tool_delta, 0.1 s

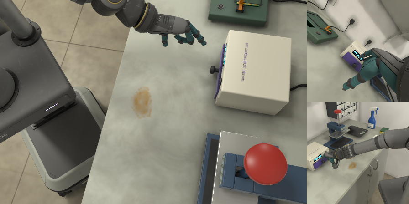R 42 595 381, 31 95 -6, 93 -31 -20, 60, tips 13 -10 103, 13 89 104, 5 36 62. Camera 689, -5 93 35, 100 6 0

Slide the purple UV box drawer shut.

done
